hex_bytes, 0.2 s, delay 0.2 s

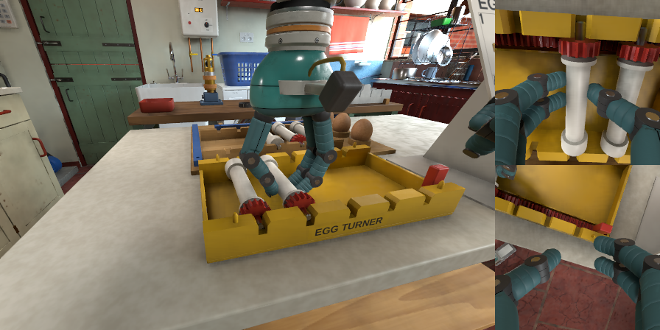R 214 47 173, -9 92 39, 81 -16 57, 32, tips 0 -25 145, 12 24 147, -12 24 146. L 47 131 228, 0 100 0, -97 0 -24, 16, tips 0 17 145, 12 -17 146, -12 -17 147. Base. Head 22 25. Camera 170, 0 42 91, 100 0 0

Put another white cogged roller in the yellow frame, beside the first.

800800800800800800BEF800800800800800800800800800800800800800800800D7780084E8158007B780E8007AF810800800800800800
